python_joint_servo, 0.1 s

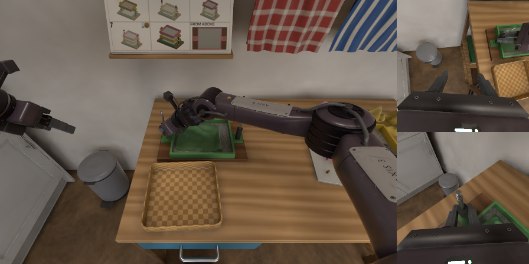R joints 84 12 -97 73 -35 -7 -89, 626 138 94, 40 58 -71, 82 -57 0, 21. L joints 134 88 -110 114 -85 9 -74, 466 384 254, 42 -17 -89, -23 -97 8, 69. Torso joints 684. Base. Head 0 47. Camera 135 3 594, 68 0 -73, 0 -100 0
right.servo_j([1.457, 0.217, -1.697, 1.282, -0.606, -0.117, -1.547])
right.gripper.move(0.021)
left.servo_j([2.344, 1.538, -1.917, 1.985, -1.478, 0.157, -1.294])
left.gripper.move(0.069)
torso.move(0.684)
base.move(0.000, 0.000, 0.000)
head.move(-0.001, 0.820)

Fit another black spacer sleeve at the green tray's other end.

right.servo_j([1.438, 0.211, -1.709, 1.267, -0.583, -0.120, -1.561])
right.gripper.move(0.000)
